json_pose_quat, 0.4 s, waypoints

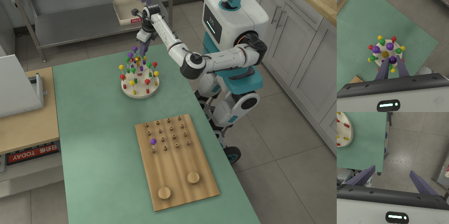R 370 -420 232, 0 0 -100, 0 -100 0, 128. L 476 -45 227, 15 -24 -96, -70 -71 7, 26. Base. Camera 676 1048 1148, -18 -59 -79, -96 29 0
{"right": {"position": [0.370, -0.420, 0.232], "rotation": [0.000, -1.000, 0.000, 0.000], "gripper": 0.128}, "left": {"position": [0.476, -0.045, 0.227], "rotation": [0.085, 0.918, -0.369, 0.117], "gripper": 0.026}, "base": [0.000, 0.000, 0.000]}

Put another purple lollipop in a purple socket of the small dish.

{"left": {"position": [0.477, -0.045, 0.225], "gripper": 0.040}}
